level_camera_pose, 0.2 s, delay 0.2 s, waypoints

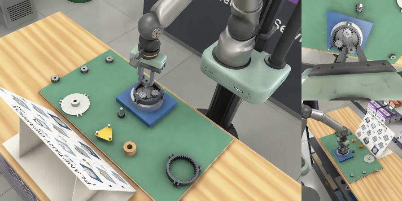R 42 754 734, 1 100 0, -91 1 42, 32. Camera 866, 6 76 65, 100 -8 0
R511689434501600500409501542032

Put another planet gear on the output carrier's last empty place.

R510689433500600500409500542000
